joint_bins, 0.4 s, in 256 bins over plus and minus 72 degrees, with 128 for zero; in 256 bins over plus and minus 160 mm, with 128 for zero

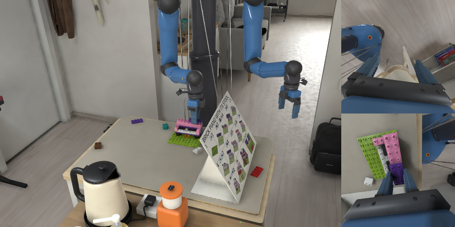R joints -15 -13 120 0 -107 -46, 339 -147 100, 0 0 -100, -88 48 0, 31. L joints 15 -2 114 0 -112 -93, 406 301 125, 0 0 -100, 98 20 1, 94. Torso joints 764. Base. Camera 1739 -419 938, -87 9 -49, 14 99 -6

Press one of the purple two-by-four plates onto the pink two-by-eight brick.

128 128 124 128 133 128 1 128 128 127 128 128 128 255 128 128 128 128
